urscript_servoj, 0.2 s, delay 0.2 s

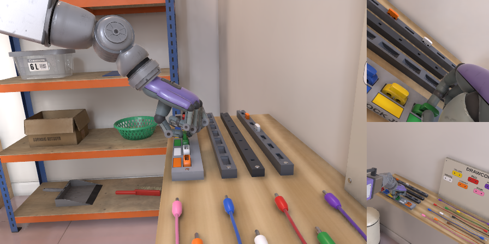R joints -28 71 66 -20 -36 32, 617 280 21, 2 0 -100, 99 16 2, 0, tips 18 40 103, 19 59 104, 7 33 77, -8 30 70, -17 31 62. Torso joints 697. Base. Camera 740 -242 212, -22 94 -28, 98 21 -5
servoj([-0.4950, 1.2406, 0.066, -0.3505, -0.6301, 0.5557])
rq_move(255)
set_thumb([0.018, 0.040, 0.103])
set_index([0.019, 0.059, 0.104])
set_middle([0.007, 0.033, 0.077])
set_ring([-0.008, 0.030, 0.070])
set_little([-0.017, 0.031, 0.062])
set_torso([0.697])
set_base([0.000, 0.000, 0.0000])

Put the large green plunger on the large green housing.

servoj([-0.4953, 1.2415, 0.066, -0.3506, -0.6316, 0.5556])
set_thumb([0.018, 0.039, 0.103])
set_index([0.019, 0.060, 0.104])
set_little([-0.016, 0.031, 0.063])
set_base([0.000, 0.000, 0.0001])
